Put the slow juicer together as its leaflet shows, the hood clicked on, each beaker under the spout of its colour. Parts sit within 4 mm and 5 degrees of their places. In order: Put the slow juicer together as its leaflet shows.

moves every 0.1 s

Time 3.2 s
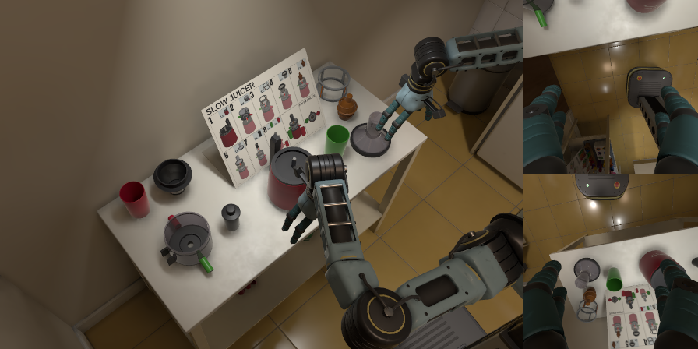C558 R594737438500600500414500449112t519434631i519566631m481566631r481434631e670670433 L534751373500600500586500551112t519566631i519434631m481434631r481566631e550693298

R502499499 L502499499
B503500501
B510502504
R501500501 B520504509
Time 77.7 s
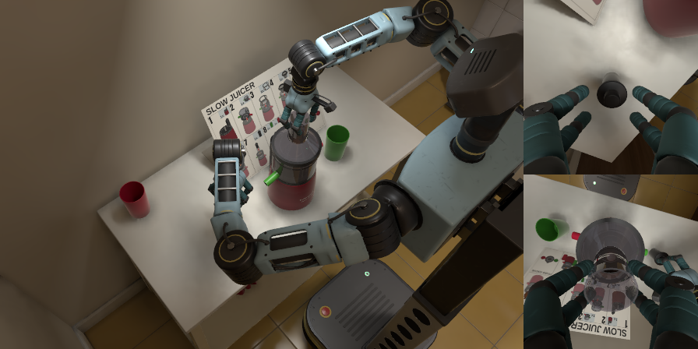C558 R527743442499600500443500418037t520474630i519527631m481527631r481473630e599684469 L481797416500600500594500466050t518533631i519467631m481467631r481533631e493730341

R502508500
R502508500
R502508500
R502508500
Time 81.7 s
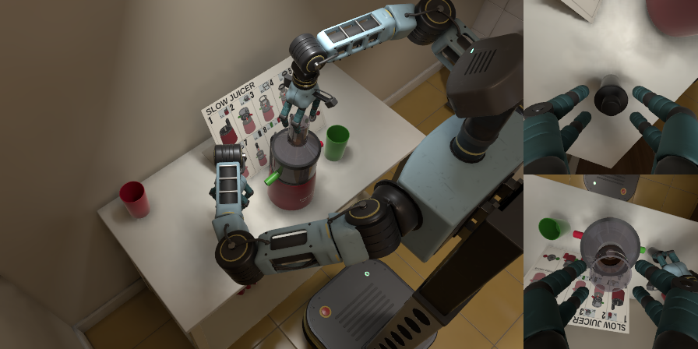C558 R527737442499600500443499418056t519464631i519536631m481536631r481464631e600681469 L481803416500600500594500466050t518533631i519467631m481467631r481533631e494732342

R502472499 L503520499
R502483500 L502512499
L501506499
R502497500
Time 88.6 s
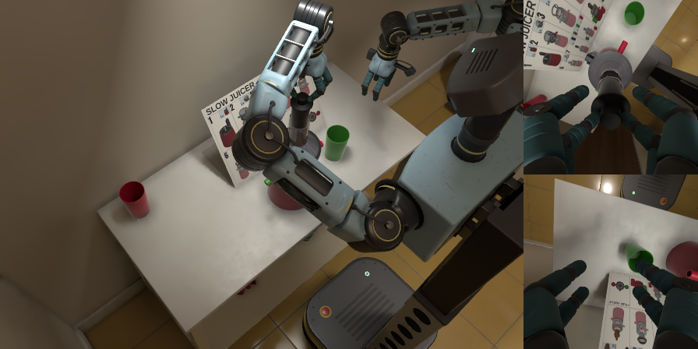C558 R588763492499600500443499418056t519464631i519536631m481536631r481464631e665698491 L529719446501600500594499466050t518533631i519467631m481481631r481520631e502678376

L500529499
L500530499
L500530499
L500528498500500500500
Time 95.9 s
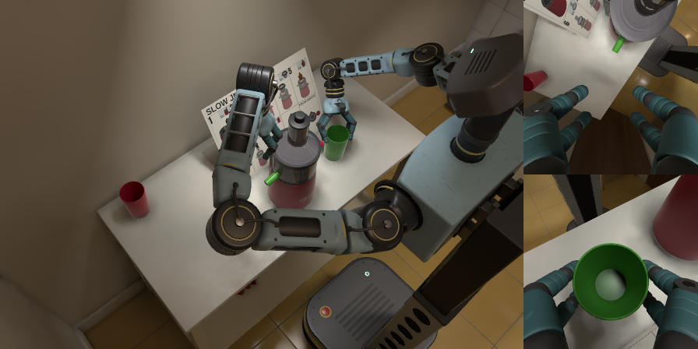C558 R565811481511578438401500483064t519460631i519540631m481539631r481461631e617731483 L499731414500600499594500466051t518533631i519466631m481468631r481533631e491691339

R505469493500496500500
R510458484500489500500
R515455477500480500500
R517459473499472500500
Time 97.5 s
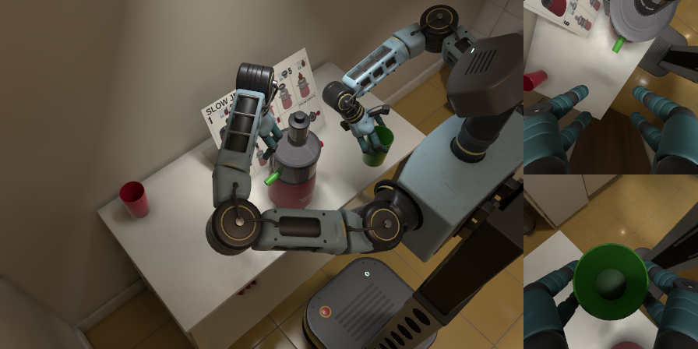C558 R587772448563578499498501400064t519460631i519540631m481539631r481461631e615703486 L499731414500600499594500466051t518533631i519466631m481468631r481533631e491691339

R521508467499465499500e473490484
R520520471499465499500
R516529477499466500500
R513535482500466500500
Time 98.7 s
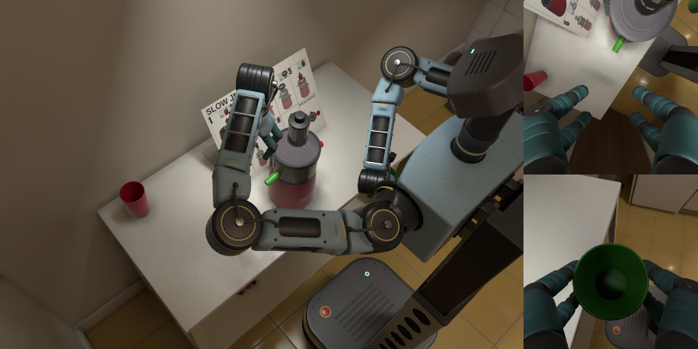C558 R595805436536577552582499443064t519460631i519540631m481539631r481461631e593718467 L499731413500600499594500466051t518533631i519466631m481468631r481533631e491691339

R502504500500499501500
hold
hold
R501499500
hold
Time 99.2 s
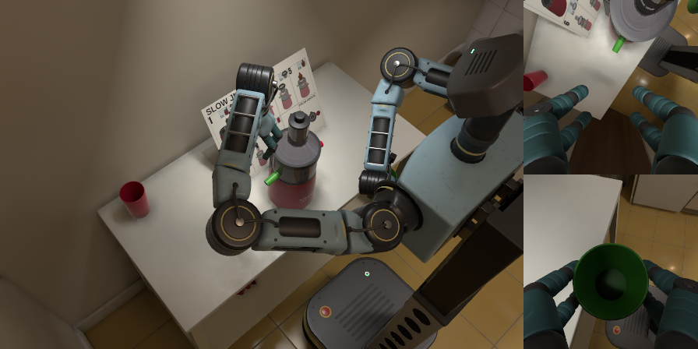C558 R596806436535578552583500444064t519460631i519540631m481539631r481461631e593718466 L499731413500600499594500466051t518533631i519466631m481468631r481533631e491691339

B500505500
B500513500
B500523500
B500532500
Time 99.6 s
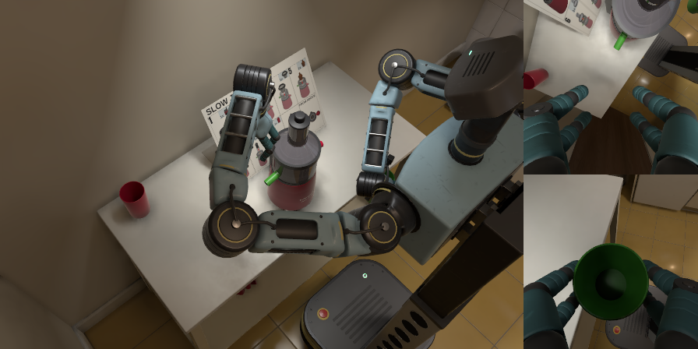C558 R593806433535578552583500444064t519460631i519540631m481539631r481461631e589718463 L496730411500600499594500466051t518533631i519466631m481468631r481533631e487691336

B500540499
B501547499
B501552499
B500556500
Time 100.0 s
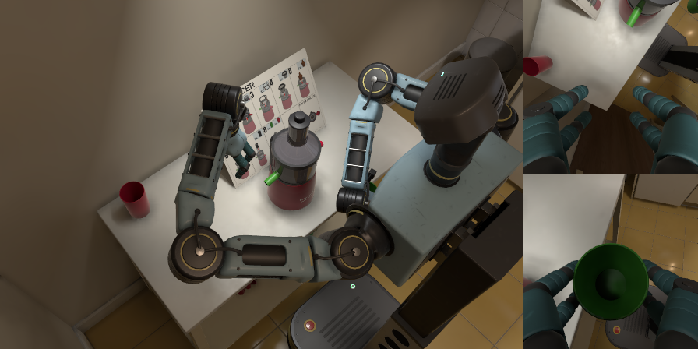C558 R577806420535578552583500444064t519460631i519540631m481539631r481461631e574718451 L481730398500600499594500466051t518533631i519466631m481468631r481533631e472691324

B500559499
B501561499
B501560499
B500558500
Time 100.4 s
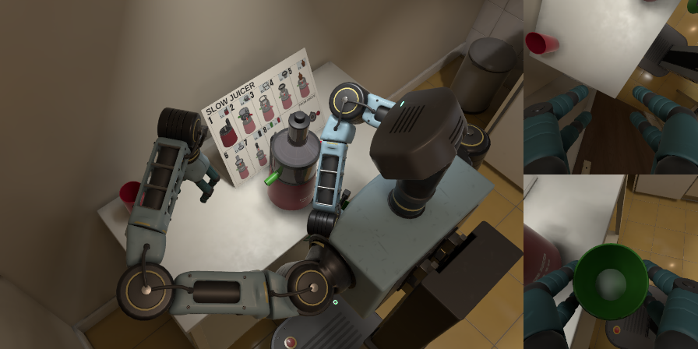C558 R560806406536578552583500444064t519460631i519540631m481539631r481461631e555718434 L464730384500600499594500465051t518533631i519466631m481468631r481533631e453691308

B500555500
B500551499
B500544499
B500536500
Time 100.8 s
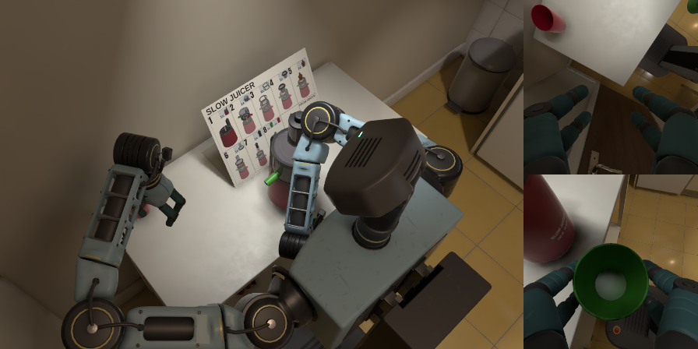C558 R543806391536578552582500443064t519460631i519540631m481539631r481461631e539718420 L446731369500600500594500465051t518533631i519466631m481468631r481533631e436691294

B501528500
B501520500
B500510500
hold
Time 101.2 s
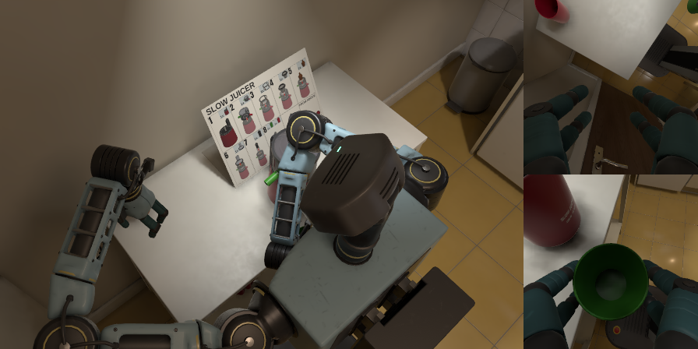C558 R534806384536577552582500443064t519460631i519540631m481539631r481461631e532718415 L437731362500600499594500465051t518533631i519466631m481468631r481533631e429691288

hold
hold
hold
hold
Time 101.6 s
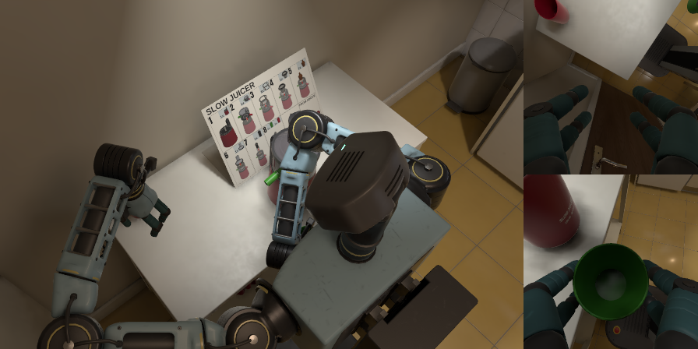C558 R535806384536578552582500443064t519460631i519540631m481539631r481461631e532718414 L438730362500600499594500465051t518533631i519466631m481468631r481533631e430691288

R492499506
R484499515
R473499527
R464500535
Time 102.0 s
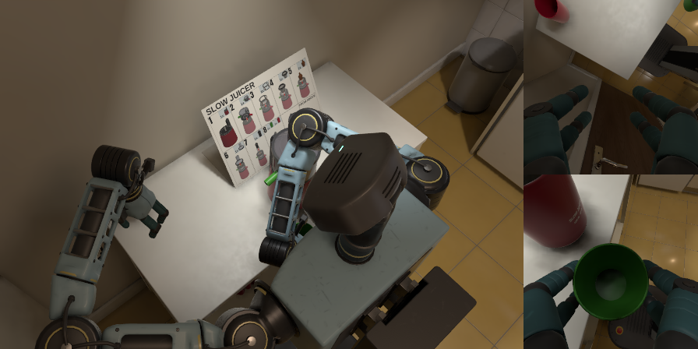C558 R530806388536578552582500443064t519460631i519540631m481539631r481461631e533717416 L438731362500600499594500465051t518533631i519466631m481468631r481533631e429691288

R457499540
R454499542500500501500
R454499542
R454499542500501501500
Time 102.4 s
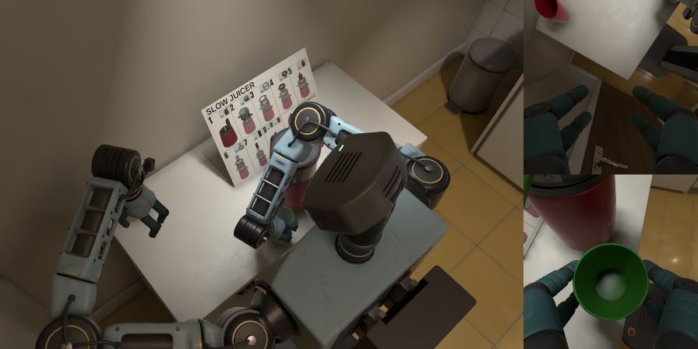C558 R515806402536578551582499443064t519460631i519540631m481539631r481461631e534714417 L438731362500600499594500465051t518533631i519466631m481468631r481533631e429691288

R457498541
R460498537500500501500
R469499529
R478499520
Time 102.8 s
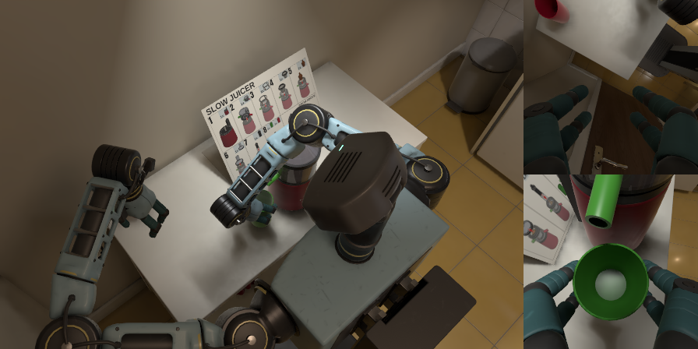C558 R500806414537578551581499442064t519460631i519540631m481539631r481461631e533715416 L438731362500600499594500465051t518533631i519466631m481468631r481533631e429691288

R489499510
R496499504
hold
hold
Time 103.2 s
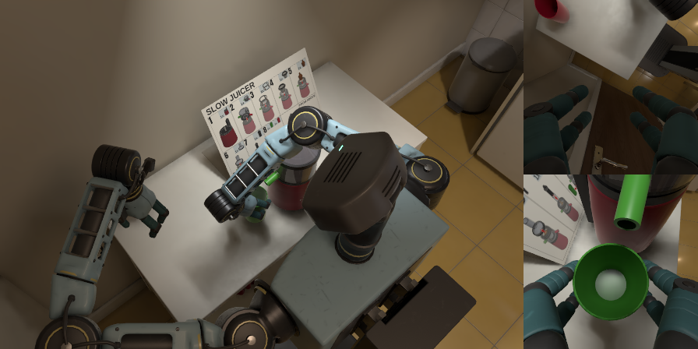C558 R497805417536578551582500442064t519460631i519540631m481539631r481461631e532716415 L438731362500600499594500465051t518533631i519466631m481468631r481533631e429691288

L502499500
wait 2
R503500501
R509504506
R516509511499500501500
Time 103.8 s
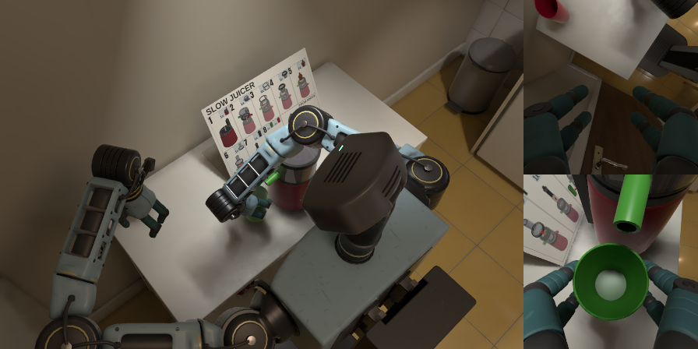C558 R498806418536578551582500443064t519460631i519540631m481539631r481461631e533716416 L438730362500600499594500465051t518533631i519466631m481468631r481533631e429691288

R518512512
R516513510
R510512506
R505511503
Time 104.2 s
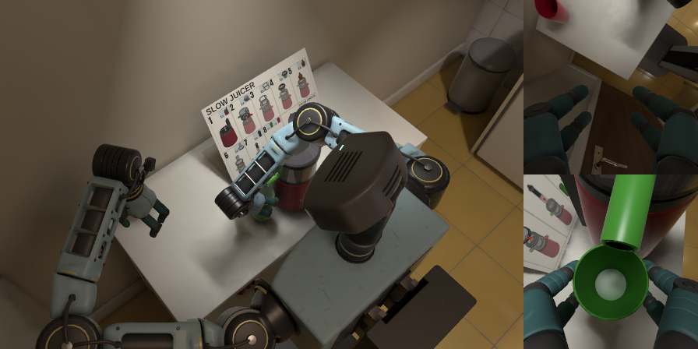C558 R503810421536579550582500443064t519460631i519540631m481539631r481461631e536717419 L438730362500600499594500465051t518533631i519466631m481468631r481533631e429691288

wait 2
R502501500
hold
R502500500
hold
Rt500507499i500489499m500489499r500511499 Lt500512500i500489500m500488500r500512500
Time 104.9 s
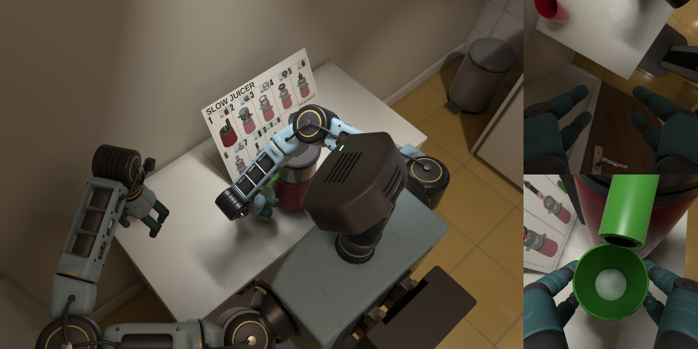C558 R503812422536579550582500443064t519460631i519540631m481539631r481461631e536718419 L438730362500600499594500465051t518533631i519466631m481468631r481533631e429691288

Rt500499500i500499500m500501500r500501500 Lt500518500i500483500m500481500r500518500
Rt500498500i500502500m500502500r500498500
Rt500496500i500504500m500504500r500496500
Rt500493500i500507500m500507500r500493500
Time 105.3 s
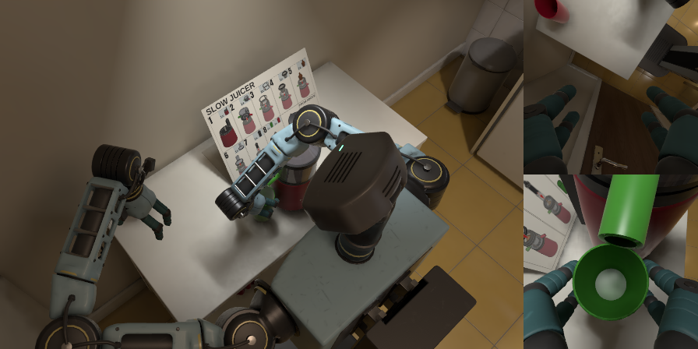C558 R503812422536579550582500443069t519458631i519542631m481541631r481459631e536718419 L438730362500600499594500465083t518550631i519451632m481450631r481549631e429691288

Rr500493500
Rt500497500i500503500r500496500
hold
R498496495 L499503504
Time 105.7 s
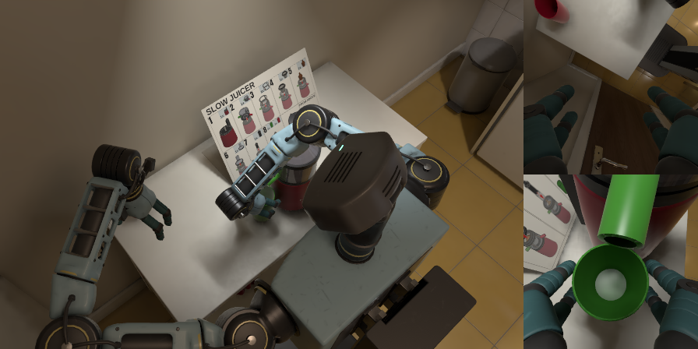C558 R503812422536579550582500442079t519452631i519547631m481547631r481453631e536718419 L438730362500600499594500465085t518551631i519450631m481449631r481550631e429691288

R493490487e498504497 L495510512501498500500
R486483479e496504494 L490519523503494499500
R482478474 L485528533507487498500
R479475472 L481535540510480498500
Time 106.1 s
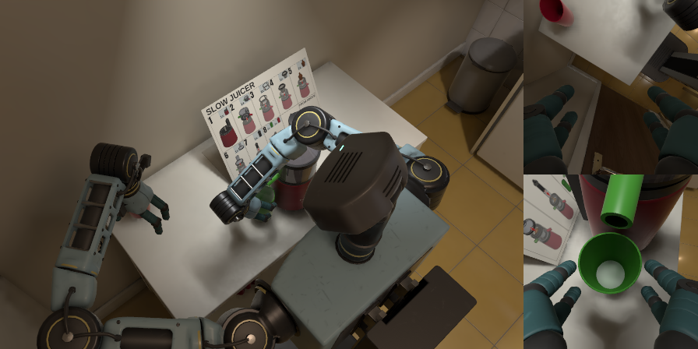C558 R499808416535579550582500443079t519453631i519547631m481547631r481453631e534719417 L435736369501600502596499471085t518551631i519450631m481449631r481550631e429692292

R479473472 L479538543513475498500
R483467478 L478539543515472499500
R492458487499500500500 L479539543517471501500
R501448498498500501500e505463511 L480540544517470502500
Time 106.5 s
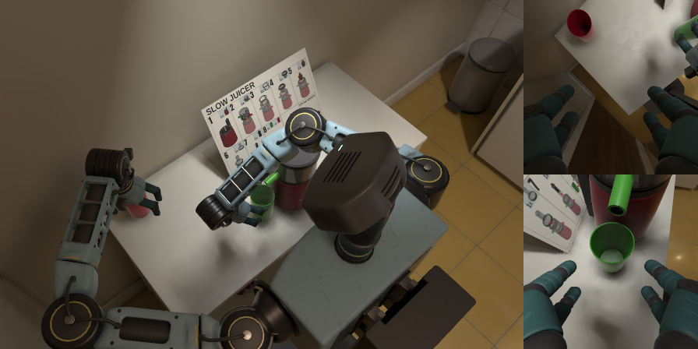C558 R493797408535579550582500443079t519453631i519547631m481547631r481453631e531715413 L426749383500598517600500502085t518551631i519449631m481449631r481550631e428698297

R509439506496500503500 L481541544517470503500
R515434512494500504500 L481541544517470505500
R520432516492501505500 L481541543517470506500e502516525
R525433520492501505500 L481542543516470507500e505514531
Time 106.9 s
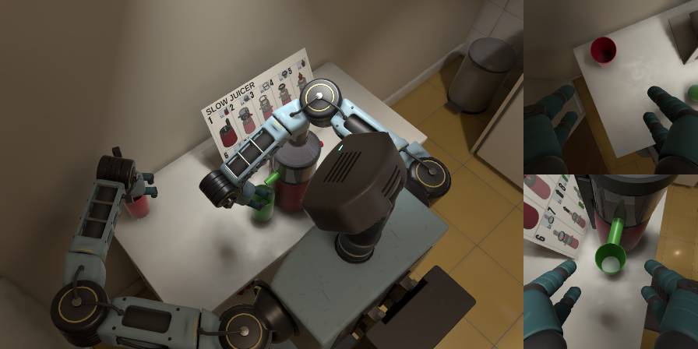C558 R496776411531583545582500443079t519453631i519547631m481547631r481453631e539699422 L419763399487594533593500536085t518551631i519449631m481449631r481550631e428703305

R528435523491501506500 L482542543516470508500e507517538
R531438526491500506500 L482544542515470510500e512522544
R534440529491500506500 L483544541514470511500e517527549
R537443531491500505500 L484546539512473511500e523532551
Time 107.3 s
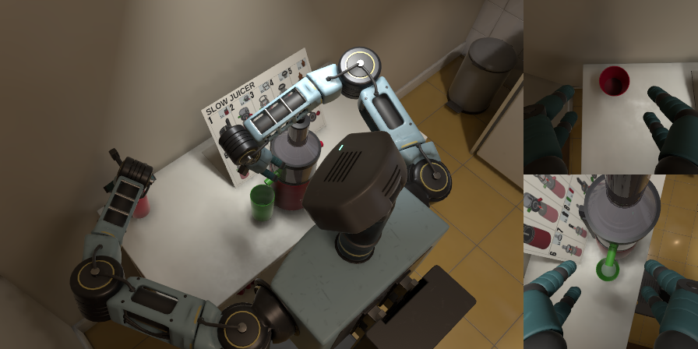C558 R505754419524590536582500443079t519453631i519547631m481547631r481453631e558687432 L411778413465586538575501567085t518551631i519449631m481449631r481550631e431709318

R539445532491501505500 L486546535510477510500
R540447533491501505500 L490541527507484508500
R541449534491501506500 L494532517504491505500
R543452535491500506500 L497521508503496503500
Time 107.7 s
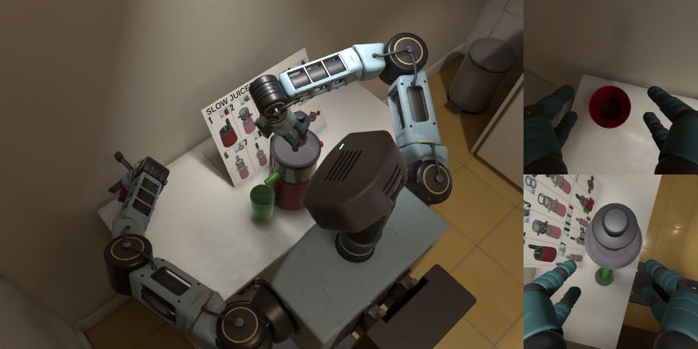C558 R518736430518595526582500443079t519453631i519547631m481547631r481453631e581683437 L406793424450579536559501581085t518551631i519449631m481449631r481550631e440720333

R545454536492500506500 L499511502
R547458538492500505500 L500504500
R548464541491500505500
R549477543491500505500
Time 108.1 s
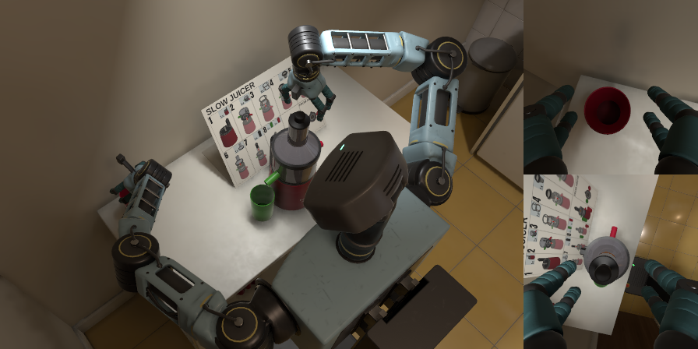C558 R531723441512598517582500443079t519453631i519547631m481547631r481453631e601685436 L406796425448578536558500582085t518551631i519449631m481449631r481550631e441722334

R550495543492500506500e544517490
R545518538492501506500e540522490
R537540530492501506500
R526555520493500504500
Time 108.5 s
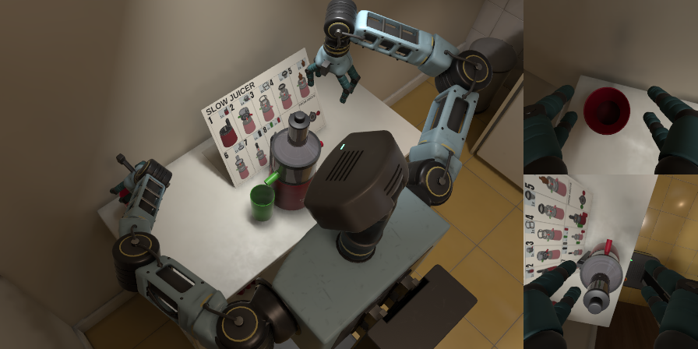C558 R547725456504600505582500443079t519453631i519547631m481547631r481453631e616692433 L406796425448577536558500582085t518551631i519449631m481449631r481550631e441722334

R516562512495500503500
R508556505497500502500
R504544501
R502527499500500501500
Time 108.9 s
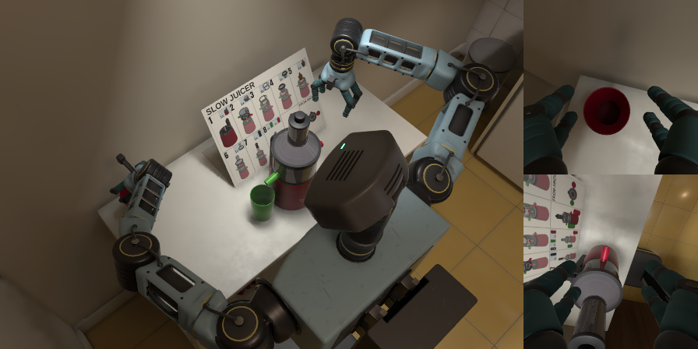C558 R551744460501600500582499443079t519453631i519547631m481547631r481453631e621700431 L406796425448578536558500582085t518551631i519449631m481449631r481550631e441722334

R501513498
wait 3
R500499499
hold
L500499498
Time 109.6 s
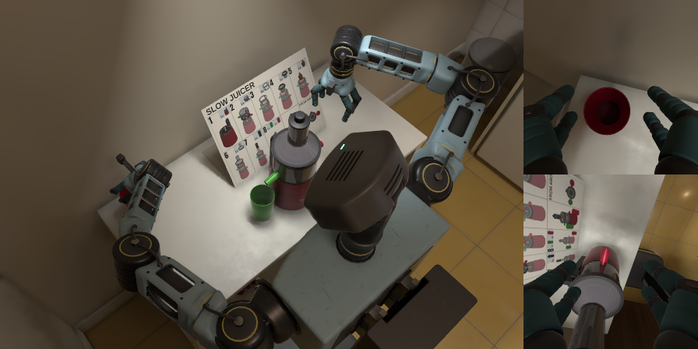C558 R552748460500600500582500443079t519453631i519547631m481547631r481453631e622701430 L406796425448577536558500582085t518551631i519449631m481449631r481550631e441722334

R499499498 L499499497
hold
hold
hold
hold
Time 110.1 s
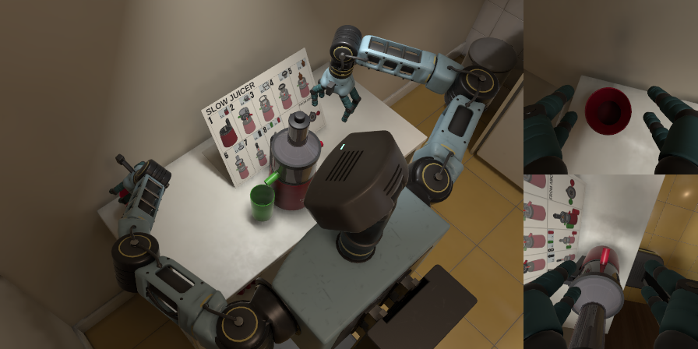C558 R551748460500600500582500443079t519453631i519547631m481547631r481453631e622701431 L406796424448577536558500582085t518551631i519449631m481449631r481550631e441722334

L501508497
L500516496
L500524495500499499500
L500526495
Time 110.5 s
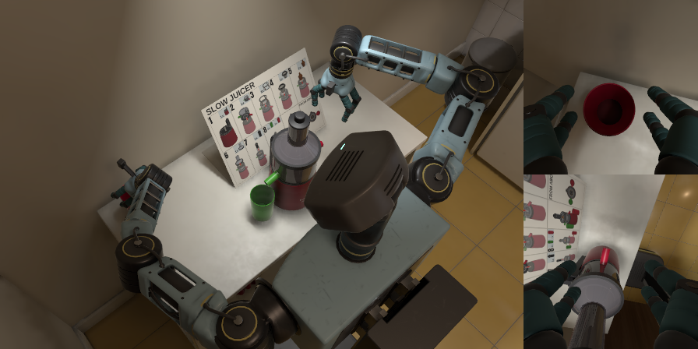C558 R551748460500600500582500443079t519453631i519547631m481547631r481453631e622701431 L405801424448578536557500582085t518551631i519449631m481449631r481550631e442724335

L500526497
L501525498
L500522498
L501518498
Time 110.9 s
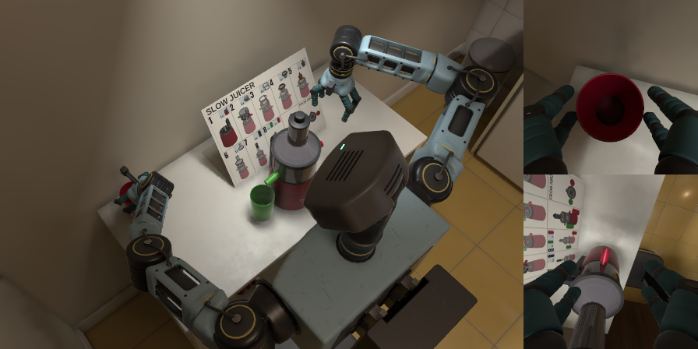C558 R551748460500600500582500443079t519453631i519547631m481547631r481453631e622701431 L405810423449578536557500582085t518551631i519449631m481449631r481550631e446730337

L501512498
hold
L500501498
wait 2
Lt500494500i500504500m500504500r500496500
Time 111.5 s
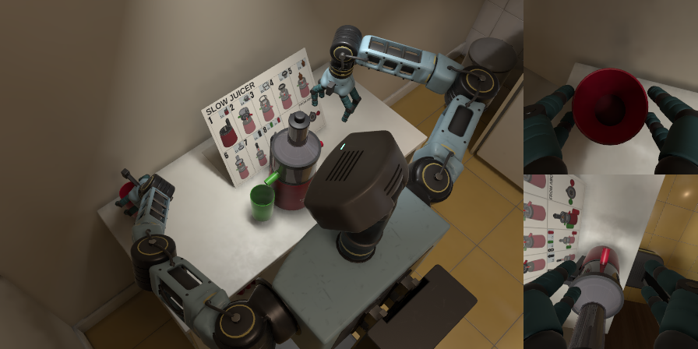C558 R551748460500600500582500443079t519453631i519547631m481547631r481453631e622701431 L406812423449578536557500582085t518551631i519449631m481449631r481550631e448732338

hold
Lt500494500m500504500r500496500
Lt500495500i500504500m500504500r500496500
Lt500494500i500504500m500504500r500496500
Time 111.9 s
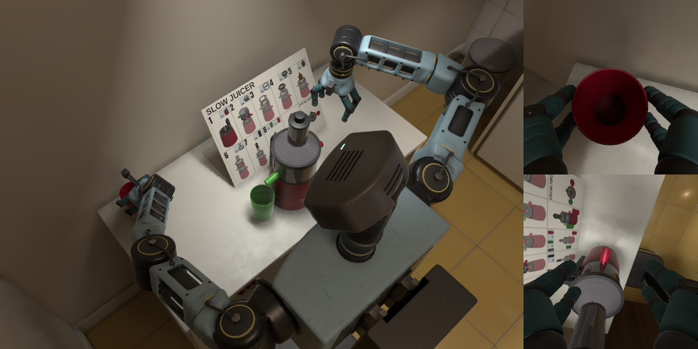C558 R551748460500600500582500443079t519453631i519547631m481547631r481453631e622701431 L406812423449578536557500582075t518544631i519453631m481452631r481547631e448732338

Lt500495500i500504500m500504500r500496500
Lt500495500i500504500m500504500r500495500
Lt500499500i500499500m500505500
Li500499500r500495500
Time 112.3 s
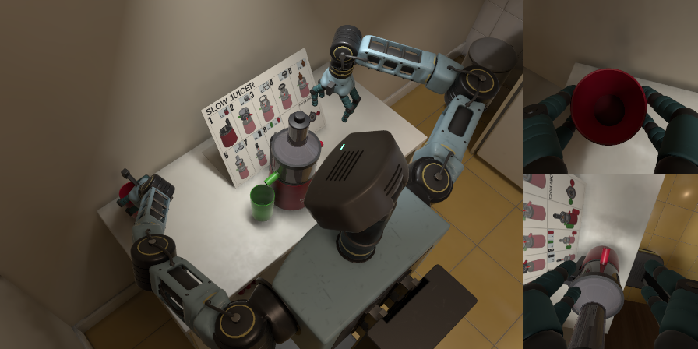C558 R551748460500600500582500443079t519453631i519547631m481547631r481453631e622701431 L406812423449578536557500582068t518540631i519456631m481457631r481542631e448732338

Lm500499500r500495500
Lr500495500
Lr500495500
Lr500499500
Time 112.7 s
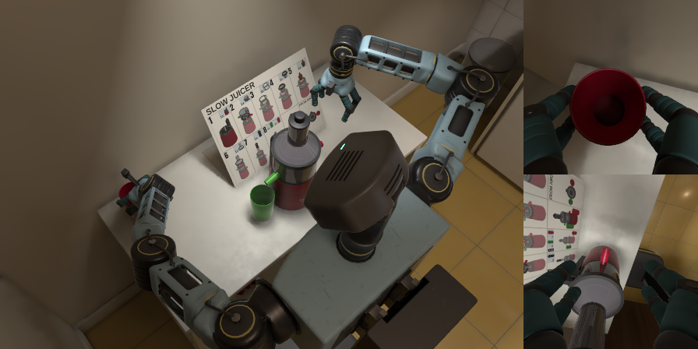C558 R551748460500600500582500443079t519453631i519547631m481547631r481453631e622701431 L406812423449578536557500582069t518540631i519455631m481456631r481538631e448732338

Lt500494500i500508500m500509500r500492499
Lt500489499i500517499m500518499r500485498
Lt500486498i500523498m500523498r500479496
L501493497i500521498
L502483496
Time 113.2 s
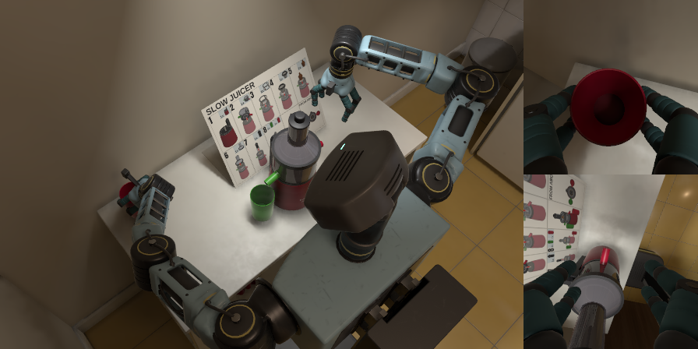C558 R551748460500600500582500443079t519453631i519547631m481547631r481453631e622701431 L406812423449578536557500582064t519538631i519458631m481458631r481536631e447731338

L508477491500499501500
L518478482500498500500
L531485470500494500500
L542490461500488500500
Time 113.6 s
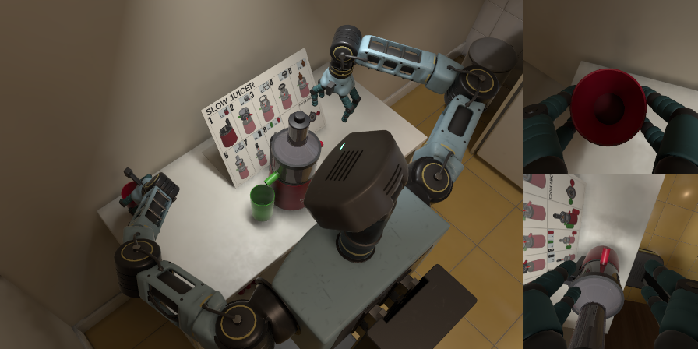C558 R551748460500600500582500443079t519453631i519547631m481547631r481453631e622701431 L409806420448578535556500583064t519538631i519458631m481458631r481536631e441726332

L549494455500482500500
L552497453500479500500e495500492
L552499452499477500500e500504498
L552500452499477500500e503507501
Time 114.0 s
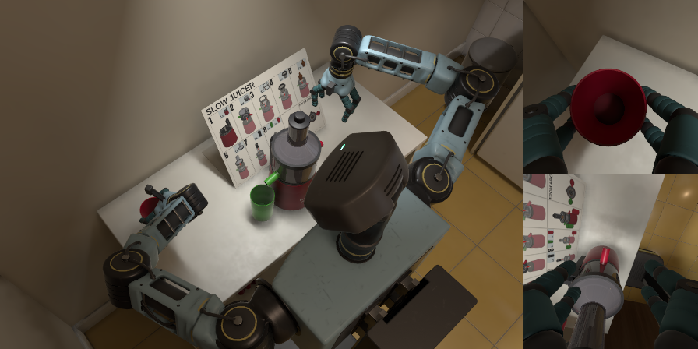C558 R551748460500600500582500443079t519453631i519547631m481547631r481453631e622701431 L428804404441578523535499594064t519538631i519458631m481458631r481536631e438725327

L553501451499476500500e506512503
L553502451499476500500e508515505
L553502451499476500500e510516507
L553502452499476500500e512510513
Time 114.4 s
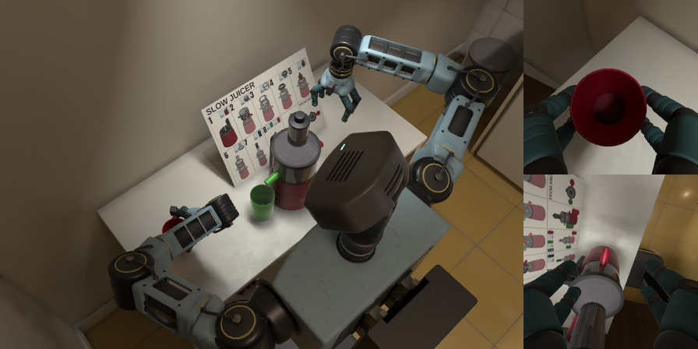C558 R551748460500600500582500443079t519453631i519547631m481547631r481453631e622701431 L446804387437578506509499600064t519538631i519458631m481458631r481536631e439729328

L553502452499476500500e513502519
L553503452499476500500e515495525
L552503452499476500500e518495527
L552503452499476500500e519495527
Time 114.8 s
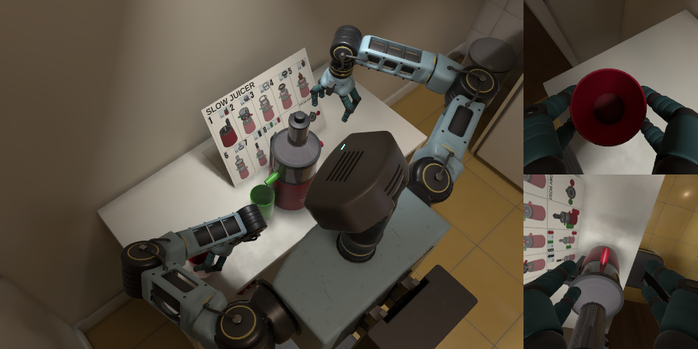C558 R551748460500600500582500443079t519453631i519547631m481547631r481453631e622701431 L464805371438578489482499598064t519538631i519458631m481458631r481536631e444729334

L551503452499478500500e520496525
L549503454499482500500e521499523
L542502459499487500500e519500519
L532502469499492500500e515503513
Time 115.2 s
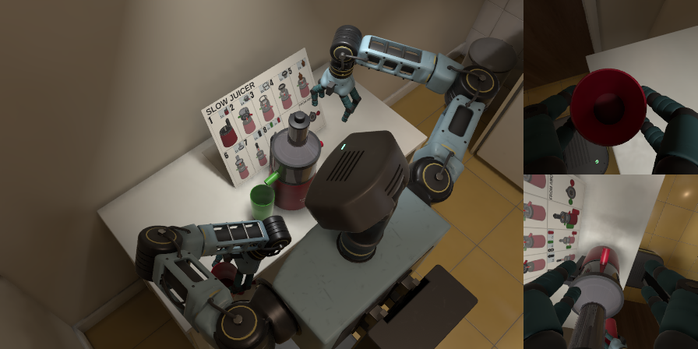C558 R551748460500600500582500443079t519453631i519547631m481547631r481453631e622701431 L479806358442578477462499593064t519538631i519458631m481458631r481536631e450728342

L521501479
hold
hold
hold
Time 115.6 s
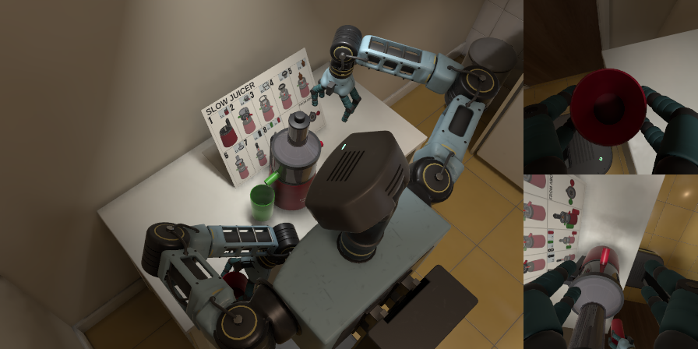C558 R551748460500600500582500443079t519453631i519547631m481547631r481453631e622701431 L486806351443578473458500591064t519538631i519458631m481458631r481536631e453729344

hold
hold
B500496500
B500490500
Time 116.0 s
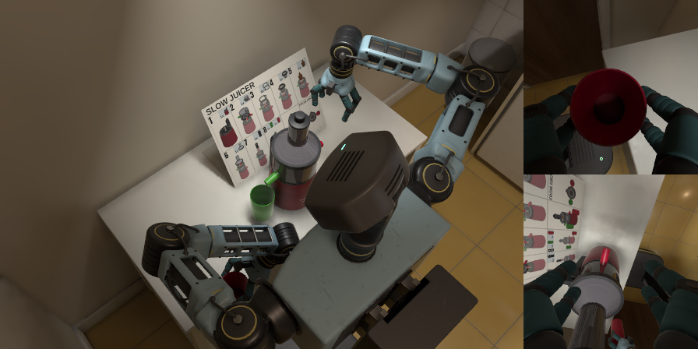C558 R551748460500600500582500443079t519453631i519547631m481547631r481453631e622701431 L486806351443578473458500591064t519538631i519458631m481458631r481536631e453729344

B500483500
B500477500
B500470500
B500464500
